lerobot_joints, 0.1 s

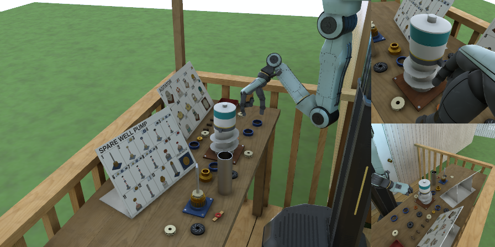R joints 35 -7 134 48 -113 -22, 387 -12 176, -14 39 -91, 93 36 1, 42, tips 20 14 149, 20 97 150, 8 53 90, -14 48 80. Torso joints 695. Base. Camera 261 1517 994, 25 -83 -50, -96 -26 -4
{"j1.pos": 35.1, "j2.pos": -7.1, "j3.pos": 134.3, "j4.pos": 48.2, "j5.pos": -112.7, "j6.pos": -22.3, "grip.pos": 36, "thumb_x.pos": 19.7, "thumb_y.pos": 13.9, "thumb_z.pos": 149.2, "index_x.pos": 19.8, "index_y.pos": 97.3, "index_z.pos": 150.2, "middle_x.pos": 7.8, "middle_y.pos": 52.6, "middle_z.pos": 89.5, "ring_x.pos": -13.9, "ring_y.pos": 48.4, "ring_z.pos": 80.1, "t1.pos": 694.6, "forward.pos": 0.0, "left.pos": 0.0, "turn_left.pos": 0.0}

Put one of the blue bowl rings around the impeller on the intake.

{"j1.pos": 40.2, "j2.pos": -5.3, "j3.pos": 128.1, "j4.pos": 46.5, "j5.pos": -110.5, "j6.pos": -28.4, "grip.pos": 37, "thumb_x.pos": 19.7, "thumb_y.pos": 13.2, "thumb_z.pos": 149.1, "index_x.pos": 19.8, "index_y.pos": 97.5, "index_z.pos": 150.2, "middle_x.pos": 8.1, "middle_y.pos": 52.7, "middle_z.pos": 90.0, "ring_x.pos": -13.9, "ring_y.pos": 48.4, "ring_z.pos": 80.2, "t1.pos": 694.6, "forward.pos": 0.0, "left.pos": 0.0, "turn_left.pos": 0.0}
